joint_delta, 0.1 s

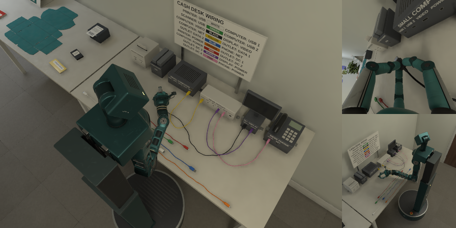R joints -19 -8 109 101 -25 83, 489 248 91, 66 62 -42, -28 -32 -91, 11, tips 0 -5 145, 15 9 151, -15 9 151. Torso joints 595. Base. Camera -162 -403 1292, 40 35 -85, 63 -77 -3

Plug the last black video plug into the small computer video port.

R449499505547650431489t500500500i482490489m518490490
